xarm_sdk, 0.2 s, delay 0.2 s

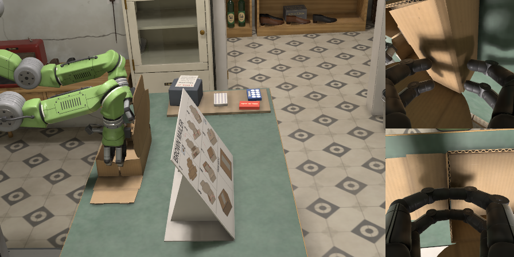R 541 -112 56, -8 7 -99, 1 100 7, 0, tips 19 -5 128, 18 5 128, -18 5 129, -18 -6 129. L 566 99 71, 32 -57 -76, 23 82 -52, 47, tips 18 31 131, 18 -32 130, -18 -31 130, -18 31 130. Base. Camera 928 -1497 949, -8 87 -49, 100 6 -6
right.set_servo_cartesian([541.1, -111.6, 56.1, 176.1, -4.4, 179.7])
right.set_gripper_position(0)
right.move_thumb(18.7, -5.1, 128.0)
right.move_index(18.4, 5.0, 128.1)
right.move_middle(-18.4, 4.9, 129.0)
right.move_ring(-18.4, -5.5, 128.7)
left.set_servo_cartesian([566.5, 98.7, 71.0, -145.3, 23.1, 179.5])
left.set_gripper_position(317)
left.move_thumb(18.0, 31.0, 131.2)
left.move_index(18.4, -32.0, 129.7)
left.move_middle(-18.4, -30.7, 130.5)
left.move_ring(-18.4, 30.6, 130.4)
base.move(0.0, 0.0, 0.0)

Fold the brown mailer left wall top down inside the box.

right.set_servo_cartesian([540.5, -111.8, 47.5, 176.2, -4.5, 179.6])
right.move_thumb(18.6, 7.5, 120.5)
right.move_index(18.4, -15.2, 115.2)
right.move_middle(-18.4, -14.9, 114.8)
right.move_ring(-18.4, 14.5, 114.7)
left.set_servo_cartesian([568.5, 95.6, 62.3, -157.2, 29.8, 180.0])
left.set_gripper_position(336)
left.move_thumb(18.0, 30.4, 130.9)
left.move_index(18.4, -34.9, 132.7)
left.move_middle(-18.4, -30.3, 130.4)
left.move_ring(-18.4, 30.8, 130.5)
base.move(0.0, -0.2, 0.0)
